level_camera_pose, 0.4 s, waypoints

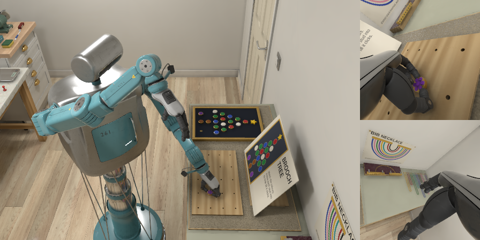R -36 766 852, 0 100 0, 61 0 -79, 96, tips 15 -12 123, 21 106 124, 4 106 125. L 112 1373 1033, 0 100 0, -80 0 60, 15, tips 17 -25 106, 18 -66 107, 7 -44 72. Base. Camera 1386, -2 65 76, 100 3 0
R491691463500600500561500421096t500500500i500500500m500500500 L528843508500600500420500560015t500500500i500500500m500500500 B500500500

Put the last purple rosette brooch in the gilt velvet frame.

L528842508500600500420500560000t500496499i500505499m500500496
